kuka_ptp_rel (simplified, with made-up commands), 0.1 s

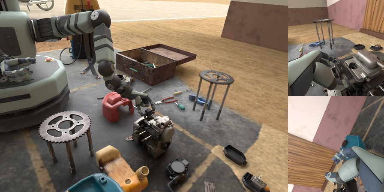R joints 60 7 90 121 -79 62 -64, 473 111 422, 48 83 29, 86 -37 -37, 34, tips 13 16 105, 19 63 105, 6 62 105, -9 34 55. L joints 116 42 19 91 49 36 73, 554 517 178, 69 13 -72, 18 -98 0, 38, tips 12 -5 105, 13 -74 105, 5 -37 53, -8 -36 47. Torso joints 17. Camera 1103 145 646, -73 46 -51, 50 86 6

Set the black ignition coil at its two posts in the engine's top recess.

R: GRIP(33.5)
L: GRIP(22.1)
